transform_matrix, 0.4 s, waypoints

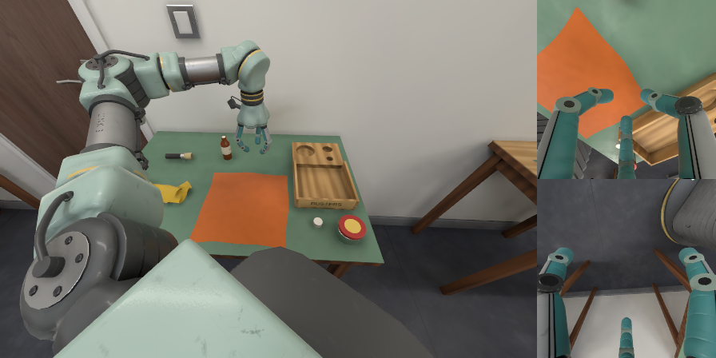R 412 -410 179, 0 0 -100, 0 100 0, 142, tips 0 -82 147, 71 41 147, -71 41 147. L 459 383 140, 0 -1 -100, 90 44 0, 41, tips 0 29 146, 25 -14 146, -25 -14 147. Base. Head 37 47. Camera 88 48 521, 54 41 -73, 60 -80 0
right matrix: -1.000 0.000 -0.002 0.412 0.000 1.000 0.002 -0.410 0.002 0.002 -1.000 0.179; gripper: 0.142; thumb: 0.000 -0.082 0.147; index: 0.071 0.041 0.147; middle: -0.071 0.041 0.147
left matrix: -0.439 0.899 0.001 0.459 0.899 0.439 -0.005 0.383 -0.005 -0.001 -1.000 0.140; gripper: 0.041; thumb: 0.000 0.029 0.146; index: 0.025 -0.014 0.146; middle: -0.025 -0.014 0.147
base: 0.000 0.000 0.000
head: 0.649 0.821

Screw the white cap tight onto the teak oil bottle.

left matrix: -0.854 0.520 0.004 0.466 0.520 0.854 0.000 0.528 -0.004 0.002 -1.000 0.142; gripper: 0.042; index: 0.024 -0.014 0.146; middle: -0.025 -0.015 0.146
